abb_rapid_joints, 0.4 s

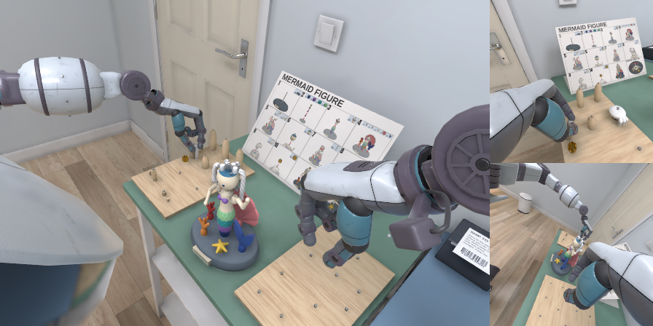R joints 150 55 -89 128 117 -62 -4, 518 -59 272, 0 -2 -100, 19 98 -2, 8, tips 21 38 153, 23 78 155, 9 54 92. L joints 119 90 -89 104 107 -41 10, 690 501 65, 3 -42 -91, -100 5 -6, 0, tips 21 -45 153, 24 -72 155, 8 -54 92. Torso joints 292. Camera 239 -167 609, 57 56 -60, 74 -67 8
T_ROB_R: MoveAbsJ [149.7,55.2,-88.6,128.4,116.6,-61.9,-4.4], vmax, fine, tool0;
T_ROB_R: g_MoveTo 7.5;
T_ROB_R: Set_thumb [21.3,38.4,153.0];
T_ROB_R: Set_index [23.3,78.4,155.1];
T_ROB_R: Set_middle [8.9,54.3,92.4];
T_ROB_L: MoveAbsJ [118.5,89.9,-88.6,103.8,106.7,-40.6,9.8], vmax, fine, tool0;
T_ROB_L: g_MoveTo 0.0;
T_ROB_L: Set_thumb [21.3,-45.1,153.3];
T_ROB_L: Set_index [24.2,-71.5,154.8];
T_ROB_L: Set_middle [8.5,-54.5,91.7];
Set_torso [291.7];

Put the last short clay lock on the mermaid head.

T_ROB_R: g_MoveTo 7.6;
T_ROB_R: Set_thumb [21.3,38.3,153.0];
T_ROB_R: Set_index [23.2,78.5,155.1];
T_ROB_R: Set_middle [8.9,54.3,92.5];
T_ROB_L: MoveAbsJ [119.2,90.3,-87.1,104.9,106.1,-42.6,11.3], vmax, fine, tool0;
T_ROB_L: Set_thumb [22.3,-54.8,150.4];
T_ROB_L: Set_index [25.3,-62.4,151.7];
T_ROB_L: Set_middle [8.5,-53.8,85.0];
